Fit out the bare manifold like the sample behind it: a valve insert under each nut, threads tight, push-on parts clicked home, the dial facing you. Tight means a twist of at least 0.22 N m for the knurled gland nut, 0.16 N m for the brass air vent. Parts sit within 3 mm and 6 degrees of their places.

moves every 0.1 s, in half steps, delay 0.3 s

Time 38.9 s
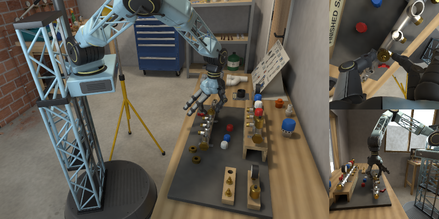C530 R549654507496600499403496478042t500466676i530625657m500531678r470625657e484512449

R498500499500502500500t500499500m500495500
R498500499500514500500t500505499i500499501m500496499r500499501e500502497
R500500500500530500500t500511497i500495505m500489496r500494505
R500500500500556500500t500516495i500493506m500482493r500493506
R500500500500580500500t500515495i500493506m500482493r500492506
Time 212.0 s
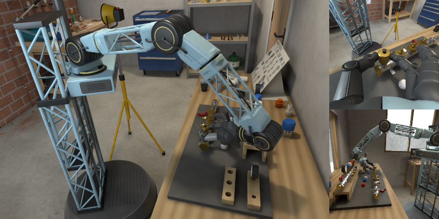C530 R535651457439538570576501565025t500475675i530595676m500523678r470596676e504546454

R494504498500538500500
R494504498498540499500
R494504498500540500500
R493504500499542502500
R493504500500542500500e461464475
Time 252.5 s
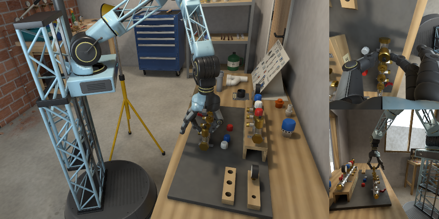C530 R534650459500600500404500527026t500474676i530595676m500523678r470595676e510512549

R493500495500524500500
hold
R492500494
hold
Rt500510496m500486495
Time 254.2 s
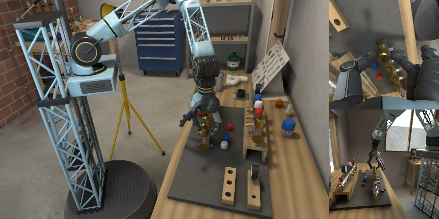C530 R534649459500600500422500562039t500468676i530607670m500529678r470608669e512516553

R500500497500416500500t500501500i500506494e490472473
R498500499500426500500i500505496r500504496
R499500502500444500500i500503497r500503497
R500500500500462500500i500503497
R500500500500478500500i500505496
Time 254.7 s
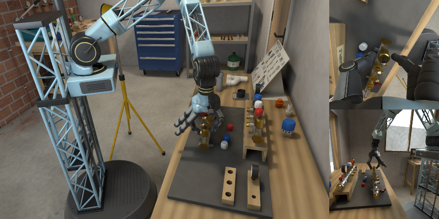C530 R534649458500600500400500501040t500467676i530619662m500530678r470621661e509509547

R500500500500488500500i500503497r500503497e501500498
hold
Ri500505496r500503497
Rr500506494
hold
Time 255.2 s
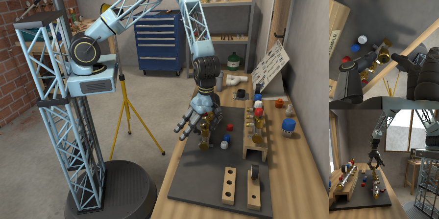C530 R534650459500600500405500468040t500467676i530620661m500530678r470619662e508506544

hold
Rt500504500m500497500
Rt500505500m500496500
Rt500505500m500496500
Rt500505500m500496500
R498500499t500501500m500496500
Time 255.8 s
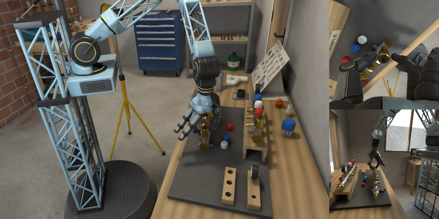C530 R533650459500600500405500468039t500468676i530623659m500530678r470619662e508506544

Rt500499500m500496500
Rt500502500m500499500
Rt500510497i500499500m500490497r500504497
Rt500517494i500496503m500481492r500500499
Rt500520492i500493506m500475489r500496503
Rt500519493i500494505r500492506
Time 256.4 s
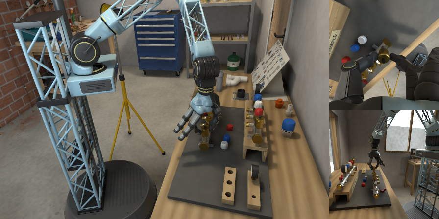C530 R533650458500600500405500468030t500471676i530623659m500524678r470619662e508506544

Ri500495504m500475490r500492506
Ri500495503r500492505
Rr500492505
Ri500498501r500492505
Rr500492505
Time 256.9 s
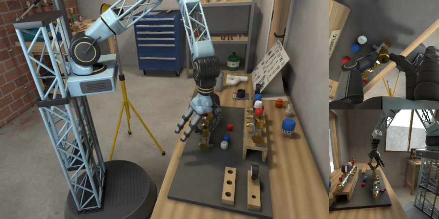C530 R533650459500600500405500468026t500474675i530613667m500522677r470615665e508506544

Rr500492504
hold
R500498500500508500500r500496502
R500498500500520500500r500496502
R500498500500534500500
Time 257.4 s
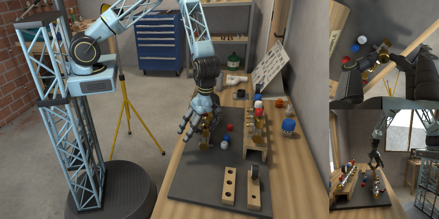C530 R533650459500600500405500468026t500474675i530603673m500522677r470602673e508506544

R498498499500546500500
R500498497500554500500e507520517
R500498497500556500500
R500500497500556500500
R498500499500556500500
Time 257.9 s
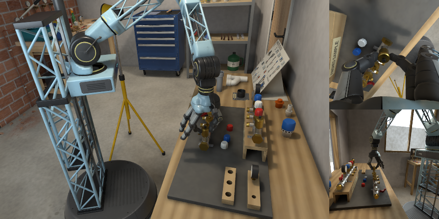C530 R533650459499600500401500488025t500474675i530603673m500522677r470595676e509508546

R498500496498552499500e507520517
R497500493498544499500
R496498492500530500500
hold
hold
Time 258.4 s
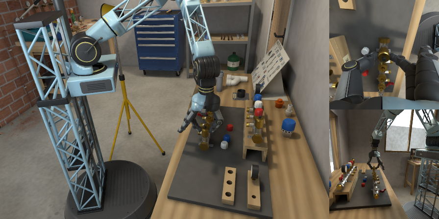C530 R534650460500600501405500530025t500474675i530603673m500522677r470595676e510512550

hold
Rt500513496i500504498m500483494
Rt500504499i500501499m500495499
Rt500499500i500500499m500501500
R494496491i500499501
R496486495t500500499
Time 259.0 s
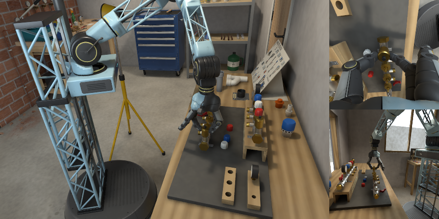C530 R534650460500600501410500544024t500474675i530603673m500521677r470595676e511514551

R498472499t500500499i500501500m500500499
R500452500500498500500t500498500i500501500m500503500r500504498
R502440501500488500500t500495500i500509494m500507500r500513493e477468515
R506444502497460500500r500518489
R509460501497430500500t500497500i500514489r500518489
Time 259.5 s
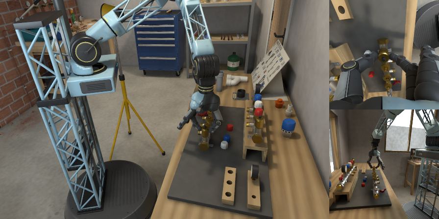C530 R533647459500600501411500546030t500471676i530604673m500524677r470595676e510512551

R516474502494410501500i500509493r500515489
R526484501493402500500r500511491e478462487
R534500507491402499500r500507494e483470486
R537512507491406496500i500505496r500505496e486474478
R538526505492410494500i500505496
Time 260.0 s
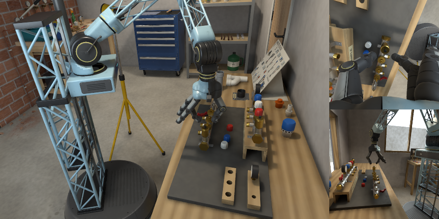C530 R535636459500600499401500513041t500467676i530614666m500530678r470615665e503502551

R535538505493414493500i500505496
R535548505495418494500i500505495
R532560503495422494500i500504496
R530568502497426493500i500504496e518510427
R527574504499430494500i500503497
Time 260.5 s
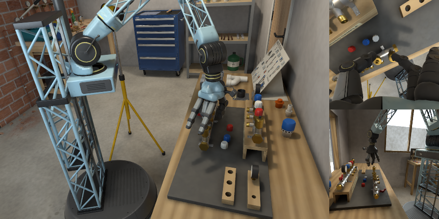C530 R545639460507600494429500429041t500467676i530620661m500531678r470625657e500496544

R523574502501438496500
R516568502501450496500
R510548500501468496500i500503497
R504530501501480498500i500506495
R502516501500490500500
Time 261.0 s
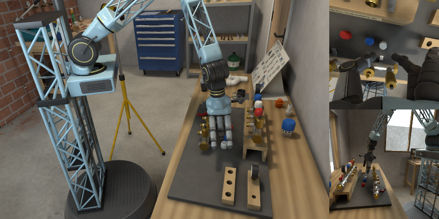C530 R552656461513599498486500401041t500467676i530619662m500531678r470625657e505499526

R500510500500494500500i500505496
Ri500503497
hold
R500500500
hold
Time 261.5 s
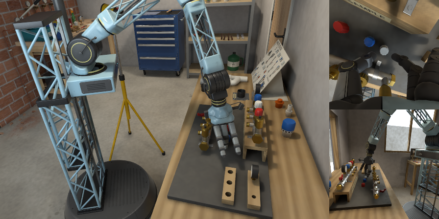C530 R554664461515599501505500400041t500467676i530623658m500531678r470625657e507502519

R500502500
R502508501
R504518501
R504526501
R506530499
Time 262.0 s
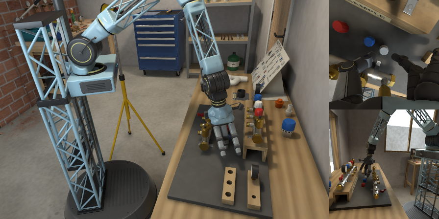C530 R554665461515599501505500400041t500467676i530625657m500531678r470625657e507502518

R503528500
R503522500
hold
hold
hold
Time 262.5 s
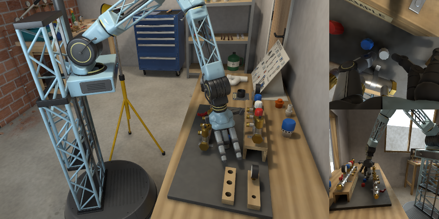C530 R555671461515599501505500400041t500467676i530625657m500531678r470625657e510507516

Rm500501500
R500502500t500503500m500497500
Rt500504500e502504504
R500502500t500504500m500496500
Rt500504500m500496500
Rt500504500
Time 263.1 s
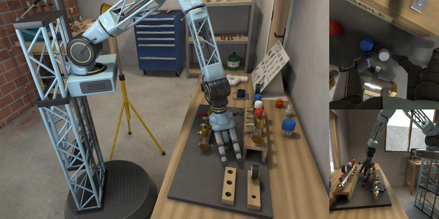C530 R555672461515599501505500400039t500468676i530625657m500530678r470625657e510508515

Rt500504500m500496500
Rt500504500
Rt500501500m500500501
Rt500504499i500497503m500493498r500497503
R500498500t500509497i500493506m500484495r500493506
R500486500t500512495i500493506m500480492r500493506
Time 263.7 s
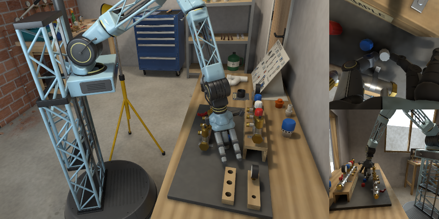C530 R555672461515599501505500400029t500474676i530625657m500525678r470625657e511508516

R499466502500498500500i500492506m500482493r500492506
R495436511500486500500t500514496i500492506m500481493r500492506
R488412524500468500500t500513496i500492506r500492506
R479398547500440500500i500492505r500492505e439416523
R471398568498416499500i500492505r500492505e429410521
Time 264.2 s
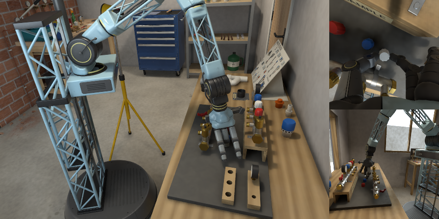C530 R555668462515599501506500400025t500475675i530616664m500523677r470616664e510506517

R468412583498398499500i500492505r500492505
R465430588500390500500i500492505r500492504
R469458578499400502500
R474480565499420502500
R483500544502446501500i500499500r500495502
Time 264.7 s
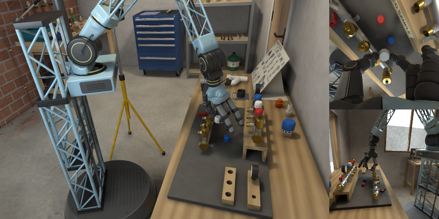C530 R549644477513599509566498425025t500475675i530604672m500523677r470604672e494485521

R490512525502468501500
R496516509502486501500
R498512506i500498501
hold
hold
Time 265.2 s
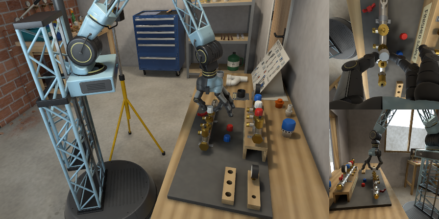C530 R544642489507599513595498469025t500475675i530599675m500523677r470596676e486478520

hold
hold
R500506500t500522492i500500499m500468486r500503499
R497512500499498502500t500532485i500501499m500453474
R497516500t500533484i500499500m500452472r500501500
R499516502t500533484m500451471r500498501
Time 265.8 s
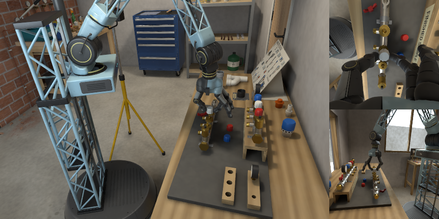C530 R544643489506599514595498470025t500475675i530597676m500523677r470595676e487479520

R499516502i500498501e511510505
R499516502r500498501e510510507
R499514502e509510501
R500512500e508508496
R500514500e508506496
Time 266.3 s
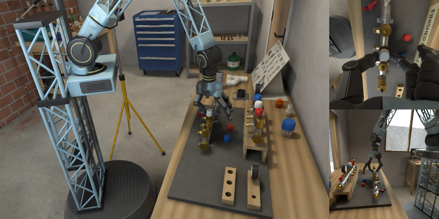C530 R543647490505599513596499471024t500476675i530596676m500523677r470596676e490481520

R500514500e508508496
R500518500e509510494
R500522500e512512494
R499522502e511512495
Re510512497
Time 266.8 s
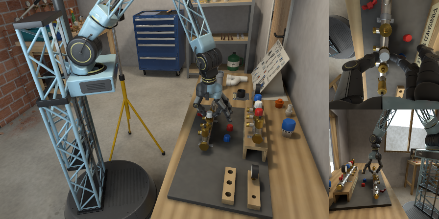C530 R543649490506599513596498471023t500476675i530595676m500523677r470595676e491483519

hold
hold
R500514500
R500506500
R500500500
R500494500
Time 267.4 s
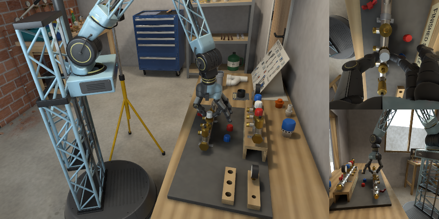C530 R543649490506599514596498471023t500477674i530595676m500523677r470595676e491483519

R499494502
hold
hold
R500498500t500517493m500473489
R500500500t500499500m500499500
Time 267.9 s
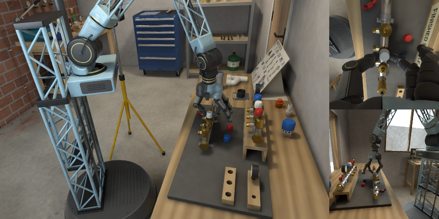C530 R543649490506599513596499471023t500476675i530595676m500523677r470595676e491483520

Rm500500501
R499498502m500501500
R499486502t500500499
R502470501499496502500m500500499
R504452501497478500500t500495500i500502499m500503499r500502499
R513446502497454500500t500493501i500515492m500506500r500515492
R539454508494424501500i500520489r500520488
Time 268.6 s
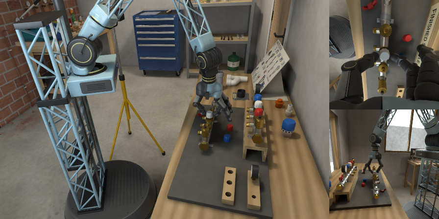C530 R543647490505599513596499471029t500474675i530595676m500526678r470595676e490482520

R565472512492400501500t500496501i500519488r500520487
R588504518488388499500i500514489r500515489
R595536518486388495500t500498500i500510492r500510492e554550504
R584572516489394492500i500507494r500506495e562564495
R568596514493404493500t500499500
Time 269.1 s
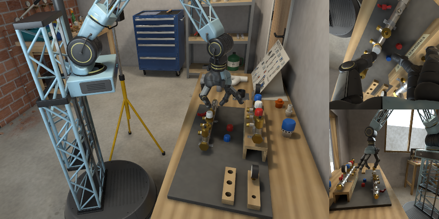C530 R552637492498600509595499530040t500468676i530615665m500531678r470616664e487479522

R543600508495424494500
R524586505497446493500i500501499r500501499
R508562503501466496500
R503540500500480497500
R500522497
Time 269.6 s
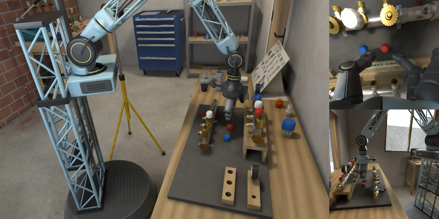C530 R570656495498600500542501591042t500466676i530624657m500531678r470624657e502495519

R498512503501496498500
R499504502
hold
hold
hold
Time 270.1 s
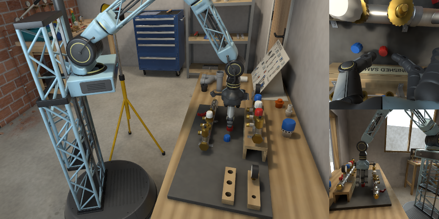C530 R571664495500600500529500596042t500466676i530624657m500531678r470625657e506501515

R500508497
R500518497
R501528498
R501530498
R500528500
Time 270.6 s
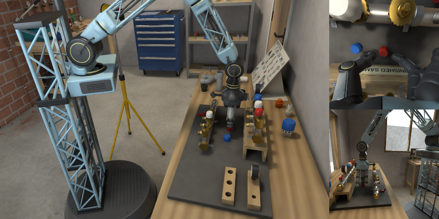C530 R571665495500600501530499596042t500466676i530624657m500531678r470625657e506501514

R500522500
hold
R500504500
R500500500
hold
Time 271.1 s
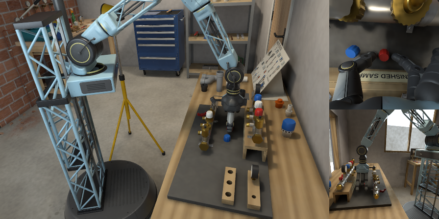C530 R571672494500600501530499595042t500466676i530624657m500531678r470625657e509506513

Rt500501500m500499500
Rt500504500m500496500
R499502502
Rt500504500m500496500
Rt500504500m500496500
Rt500504500m500496500
Rt500504500m500496500
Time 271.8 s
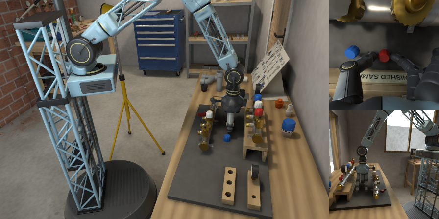C530 R571672495500600501530499596035t500469675i530624657m500528678r470625657e510507513

Rt500501500m500500501
Rt500511496i500497503m500482493r500497503
Rt500524490i500494505m500463482r500493506
R500498500t500533484i500493506m500451471r500493506
R500486500500502500500i500492506m500453473r500492506
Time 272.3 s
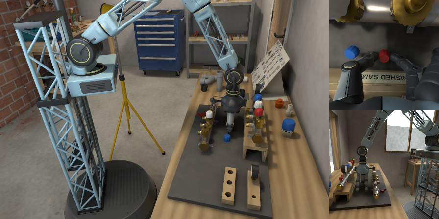C530 R571672495500600501530499596029t500473676i530624657m500525678r470625657e510507513

R497468498500506500500t500533484i500492506m500453472r500492506
R485444490500518500500i500492506r500492506
R469426481500530500500t500532485i500492505r500492505e461442517
R452410468500536500500i500492505r500492505
R436406462500536500500i500492505r500492505
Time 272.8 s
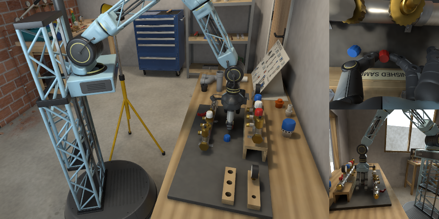C530 R570668494500600501532499595024t500475674i530613666m500522677r470614666e508505513

R425408454502536501500i500492505r500492505
R420414451502536501500i500493504r500494503
R421430452502536501500
R425450454502536501500
R439484462502534501500i500498501r500497501
